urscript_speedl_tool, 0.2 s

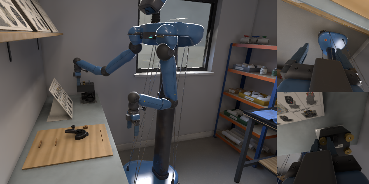R -581 483 1746, -1 100 0, -32 0 95, 28. L -14 588 1044, 0 100 0, -45 0 89, 94. Base. Camera 1541, 1 30 95, 100 -4 0

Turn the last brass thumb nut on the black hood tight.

speedl(in_tool([-0.007, 0.037, -0.002, 0.00, 0.00, 0.00]), a=5) # right
rq_move(180) # right
speedl(in_tool([0.000, 0.000, 0.000, 0.00, 0.00, 0.00]), a=5) # left
rq_move(0) # left
set_base([-0.002, 0.000, 0.00])
